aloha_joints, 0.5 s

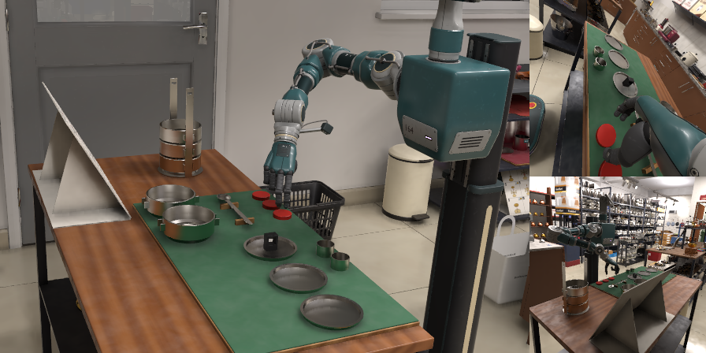R joints 42 87 -67 136 75 -37 -8, 345 -188 65, 0 0 -100, 57 83 0, 60, tips 15 9 124, 24 84 125, 6 84 125, -10 40 66, -21 39 59. Torso joints 655. Base. Camera 1129 1318 737, -41 -85 -34, -91 41 5
[0.726, 1.525, -1.167, 2.368, 1.303, -0.650, -0.135, 0.63, 0.015, 0.009, 0.124, 0.024, 0.084, 0.125, 0.006, 0.084, 0.125, -0.010, 0.040, 0.066, -0.021, 0.039, 0.059, 0.655, 0.000, 0.000, 0.000]

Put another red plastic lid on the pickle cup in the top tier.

[0.713, 1.516, -1.176, 2.358, 1.280, -0.637, -0.131, 0.63, 0.015, 0.009, 0.124, 0.024, 0.085, 0.125, 0.006, 0.084, 0.125, -0.010, 0.040, 0.066, -0.021, 0.039, 0.059, 0.655, 0.000, 0.000, 0.000]
